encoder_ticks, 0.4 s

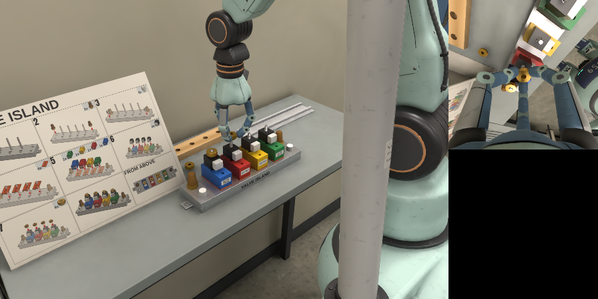R joints -9 7 124 -2 41 -168, 358 62 138, 0 0 -100, -100 2 0, 20, tips 0 -17 147, 16 9 146, -15 9 146. Torso joints 280. Base. Camera -241 555 586, 66 -52 -54, -63 -77 -3
1941,2133,3464,2030,2509,135,20,0,-17,147,16,9,146,-15,9,146,280,0,0,2048

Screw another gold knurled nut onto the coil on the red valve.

1938,2140,3464,2027,2503,141,5,0,-8,143,6,3,141,-6,2,141,280,0,0,2048
